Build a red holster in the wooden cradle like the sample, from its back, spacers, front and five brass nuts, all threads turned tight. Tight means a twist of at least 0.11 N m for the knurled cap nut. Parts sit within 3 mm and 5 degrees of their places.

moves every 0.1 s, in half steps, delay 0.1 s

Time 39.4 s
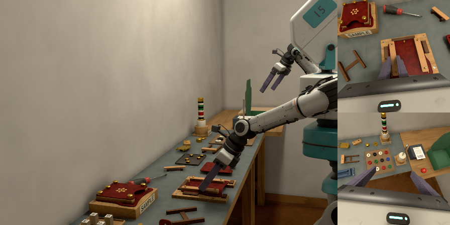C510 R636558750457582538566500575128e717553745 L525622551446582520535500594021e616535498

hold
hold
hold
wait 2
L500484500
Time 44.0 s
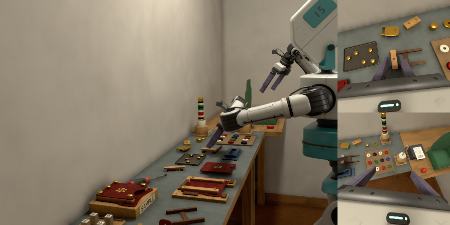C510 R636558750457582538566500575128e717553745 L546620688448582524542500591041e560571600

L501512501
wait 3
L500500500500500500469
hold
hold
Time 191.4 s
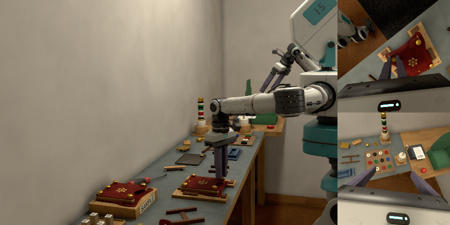C510 R636558750457582538566500575128e717553745 L544619570500600500426500433016e587541509

L500500500500394500500
L500500500500392500500
L500500500500392500500e499510499
L499500501500392500500
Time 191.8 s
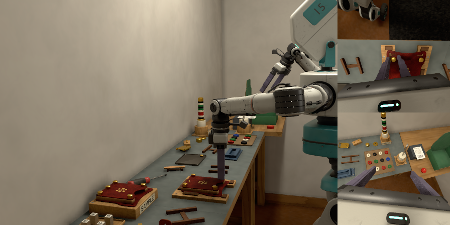C510 R636558750457582538566500575128e717553745 L545620570500600499491499400027e586541510

L499500501500392500500
L501502499500390500500
L500500500500390500500
L500500500500392500500
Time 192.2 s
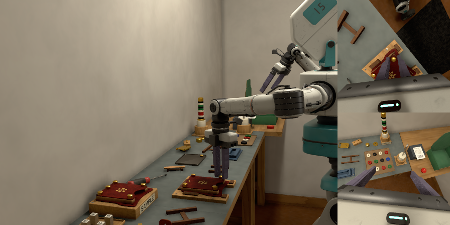C510 R636558750457582538566500575128e718552745 L545620570500600499568500427027e586542510

L500500500501392501500
L499500499501392501500
L500500500500392500500
L500500500500392500500
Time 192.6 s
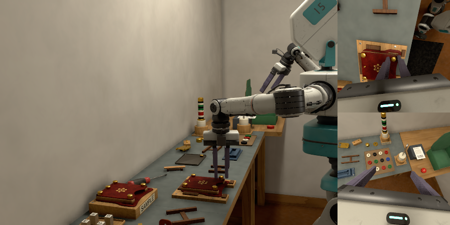C510 R636558750457582538566500575128e718552745 L544620570500600500600500502027e587541509

L499500501500392500500
L499500501500392500500
L500502500500392500500
L500500500500392500500
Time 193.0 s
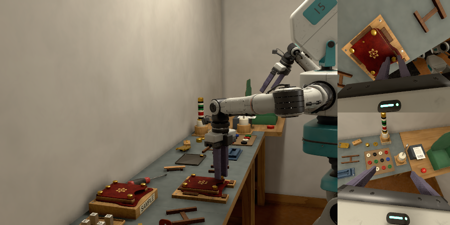C510 R636558750457582538566500575128e718552745 L544620571500600499566500575027e586541510

L500500500500392500500
L500500500500390500500e501502499
L500500500500390500500
L500500500500392500500
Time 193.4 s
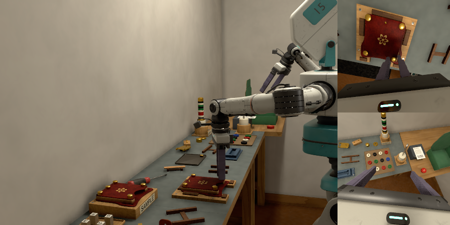C510 R636558750457582538566500575128e718552745 L544620571500600500488500599027e586541510

L500500500500392500500
L500500500500392500500
L500500500500392500500
L500500500500392500500e500508497
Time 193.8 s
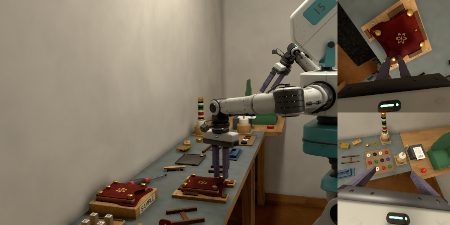C510 R636558750457582538566500575128e718553745 L544620571500600500418500558027e586541510

L500500500500392500500
L500500500500400500500
L501500499500438500500
L500500500500478500500
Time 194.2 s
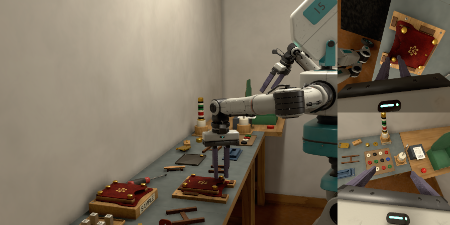C510 R636558750457582538566500575128e718552745 L544620570500600500402500481027e586542509

hold
hold
L500500500500504500480
L500500500500512500500
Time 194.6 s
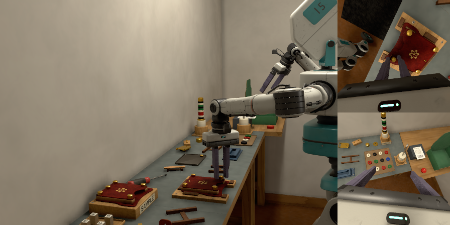C510 R636558750457582538566500575128e718552745 L544620570500600500404500471027e586542509

L500500500500548500500
L500500500500588500500
L500500500500604500500
L500500500500608500500
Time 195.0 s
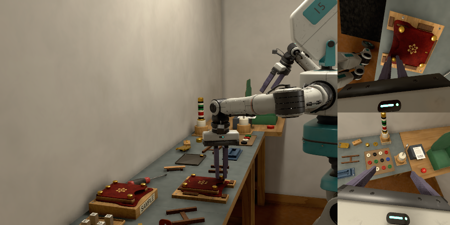C510 R636558750457582538566500575128e718552745 L544620570500600500400500508017e586541509

L500500500500608500500
L500500500500608500500
L500500500500608500500
L500500500500608500500
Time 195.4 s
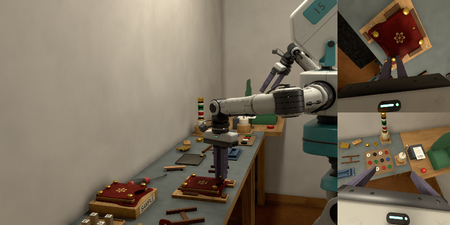C510 R636558750457582538566500575128e718552745 L544620570500600500438500579017e586541510

L501500499500608500500
L501500499500608500500
L501500499500608500500
L501500499500608500500e501504499
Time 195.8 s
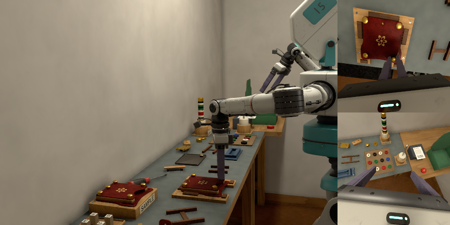C510 R636558750457582538566500575128e718552745 L544620571500600500517500599017e586541510

L501500499500608500500
L501500499500608500500
L501500499500608500500
L501500499500608500500
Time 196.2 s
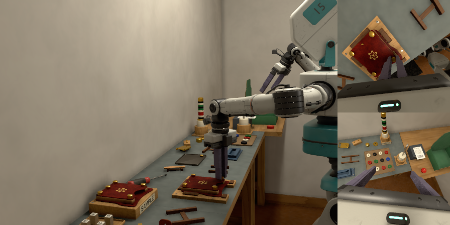C510 R636558750457582538566500575128e718552745 L544620571500600500584500554017e586541510

L501500499500608500500
L501500499500608500500
L501500499500608500500
L501500499500608500500
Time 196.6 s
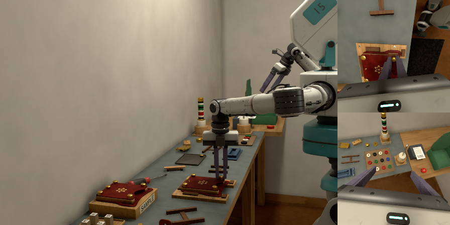C510 R636558750457582538566500575128e718552745 L544620571500600500597500474017e586541510

L500500500500608500500e500508497
L500500500500608500500
L500500500500608500500
L500500500500608500500
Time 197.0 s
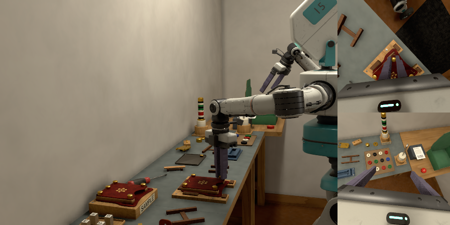C510 R636558750457582538566500575128e718552745 L544620571500600500546500411017e586542510

L500500500500608500500
L500500500500608500500
L500500500500608500500
L500500500500600500500
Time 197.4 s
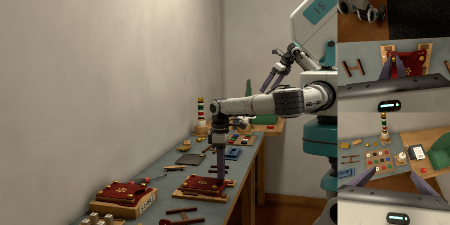C510 R636558750457582538566500575128e718552745 L544620570500600499465500406017e586542510

L500500500500562500500
hold
hold
L500500500500500500500
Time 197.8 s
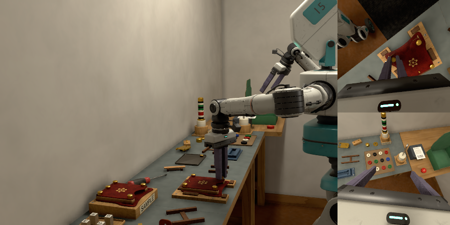C510 R636558750457582538566500575128e718552745 L544620570500600499426500433017e586541510

L500500500500502500511
hold
L500500500500494500500
L500500500500456500500
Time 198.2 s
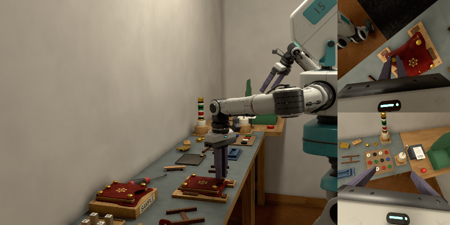C510 R636558750457582538566500575128e718552745 L544620570500600499425500433017e586541510

L500500500501414501500
L500500500501394501500
L500500500500392500500
L500500500501392499500
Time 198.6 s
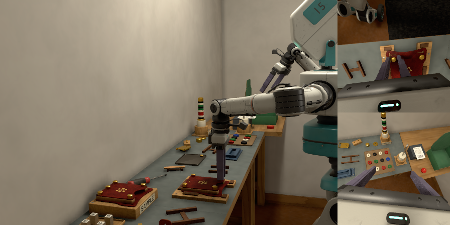C510 R636558750457582538566500575128e718552745 L544620570499600500481500402028e587541509

L500500500501392499500e499506501
L500500500500392500500
L500500500500392500500
L500500500500392500500
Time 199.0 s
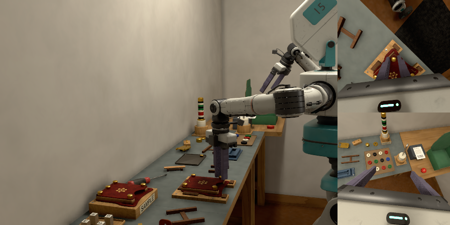C510 R636558750457582538566500575128e718552745 L544620570500600500560500420028e586541509

L500500500500392500500
L500500500500392500500
L500500500500390500500
L500500500500390500500
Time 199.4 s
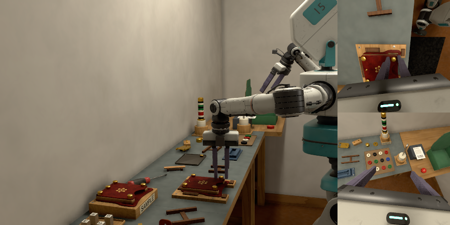C510 R636558750457582538566500575128e718552745 L544620570500600499600500491028e586541510

L500500500500392500500
L500500500501392501500
L500500500501392501500e503506497
L500498500500392500500
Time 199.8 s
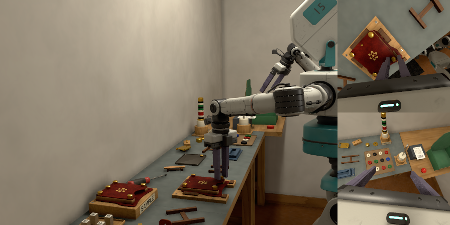C510 R636558750457582538566500575128e718552745 L544620570500600500573501568028e586541510

L499500501500392500500
L500502500500392500500
L500500500500392500500
L500498500500392500500
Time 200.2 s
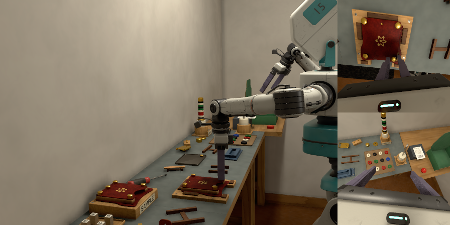C510 R636558750457582538566500575128e718552745 L544620570500600499499501600028e586542510

L500500500500392500500
L500500500500392500500
L500500500500392500500
L500500500500390500500
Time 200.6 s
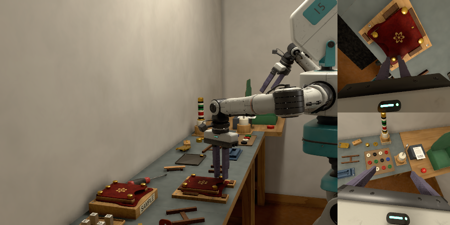C510 R636558750457582538566500575128e718552745 L544620570500600500425500567028e586541510

L500500500500390500500
L500500500500392500500
L500500500500400500500
L500500500500438500500
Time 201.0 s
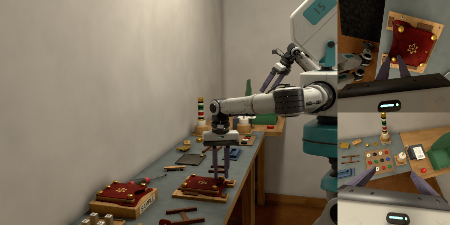C510 R636558750457582538566500575128e718552745 L544620570500600500401500490028e586541510

hold
L500500500500498500500
hold
L500500500500500500480
L500500500500502500500
L500500500500512500500
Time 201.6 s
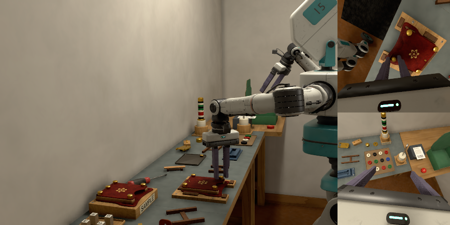C510 R636558750457582538566500575128e718552745 L544620570500600500404500472028e586541510

L500500500500548500500
L500500500500588500500e500504500
L500500500500604500500
L500500500500608500500
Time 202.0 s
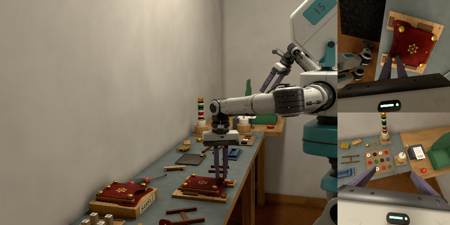C510 R636558750457582538566500575128e718553745 L544620570500600500400500508017e586541510

L500500500500608500500
L500500500500608500500
L500500500500608500500
L500500500500608500500
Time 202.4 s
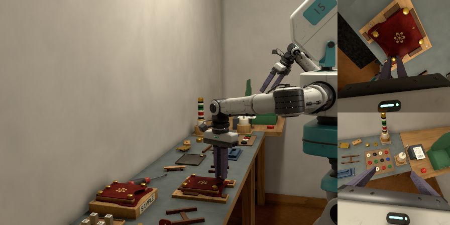C510 R636558750457582538566500575128e717553745 L544620571500600500439500579017e586541510

L500500500500608500500e500508497
L500500500500608500500
L500500500500608500500
L501500499500606500500
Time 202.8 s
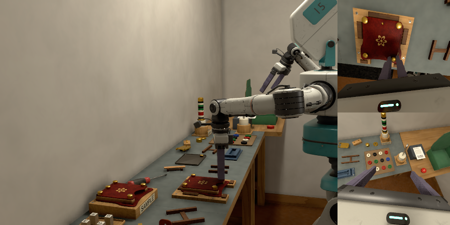C510 R636558750457582538566500575128e718552745 L544620571500600500517500599017e586542510

L500500500500606500500
L500500500500608500500
L500500500500608500500
L500500500500608500500
